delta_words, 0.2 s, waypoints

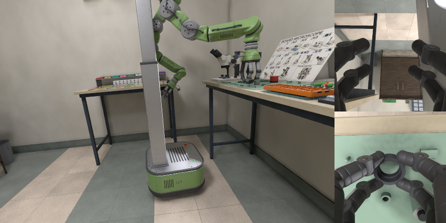R 428 84 835, 0 100 0, -7 0 100, 12, tips 19 -13 145, 18 15 145, -18 14 145, -18 -17 146. L -51 211 1377, -67 74 -2, 3 0 -100, 50, tips 18 33 147, 18 -33 147, -18 -33 147, -18 33 147. Base. Camera 943, -2 26 97, 100 8 0

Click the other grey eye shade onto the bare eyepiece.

R right 3 up 16 away 28 cw 4 close 12t499511496i501479491m501481492r501523490 L right 0 tipaway 0 open 1t500500500i500500500m500500500r500500500
